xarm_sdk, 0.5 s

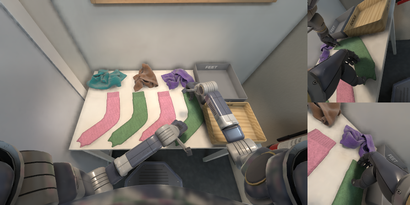R 587 -236 826, 0 0 -100, 99 11 0, 55, tips 15 12 124, 21 82 125, 4 82 125, -12 83 122, -27 85 109. L 316 -139 826, -1 0 -100, -70 71 0, 55, tips 15 -12 124, 21 -82 125, 4 -82 125, -12 -83 122, -27 -85 109. Base. Head 0 58. Camera 102 -1 1510, 53 0 -85, 0 -100 0
right.set_servo_cartesian([587.2, -235.9, 826.4, -180.0, 0.1, 96.4])
right.set_gripper_position(489)
right.move_thumb(15.2, 11.9, 124.1)
right.move_index(21.0, 82.1, 125.4)
right.move_middle(4.0, 82.2, 124.9)
right.move_ring(-12.4, 82.8, 121.7)
right.move_little(-27.3, 84.8, 109.3)
left.set_servo_cartesian([315.8, -138.8, 826.4, 179.8, -0.2, -135.6])
left.set_gripper_position(489)
left.move_thumb(15.3, -11.9, 124.1)
left.move_index(21.0, -82.1, 125.3)
left.move_middle(4.1, -82.1, 124.9)
left.move_ring(-12.4, -82.7, 121.6)
left.move_little(-27.3, -84.8, 109.3)
base.move(0.0, 0.0, 0.0)
head.move(-0.1, 58.0)

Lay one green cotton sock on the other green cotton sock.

right.set_servo_cartesian([588.7, -238.0, 818.8, -180.0, 0.2, 96.4])
right.set_gripper_position(491)
right.move_thumb(15.3, 11.7, 124.1)
right.move_index(21.0, 83.0, 125.6)
right.move_ring(-12.5, 82.6, 121.7)
left.set_servo_cartesian([317.0, -140.1, 818.8, 179.8, -0.2, -135.6])
left.move_thumb(15.5, -11.7, 124.1)
left.move_index(21.0, -83.0, 125.5)
left.move_middle(4.1, -82.1, 124.8)
left.move_ring(-12.4, -82.9, 121.6)
left.move_little(-27.3, -84.9, 109.2)
